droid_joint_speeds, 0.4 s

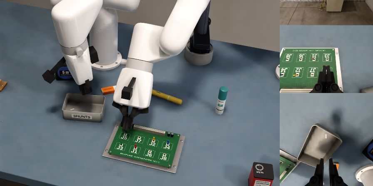R joints -12 -26 2 166 11 46 42, 306 -353 88, -8 14 -99, -86 -51 0, 12. L joints 100 47 -44 107 -21 15 82, 418 -213 61, 65 -12 -75, -18 -98 0, 1. Camera 1350 -144 996, -75 -3 -66, -8 100 4

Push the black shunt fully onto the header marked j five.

[0.00, 0.00, 0.00, 0.00, 0.00, 0.00, 0.00, 0.87, -0.01, 0.01, 0.01, -0.01, 0.00, 0.01, 0.00, 1.00]
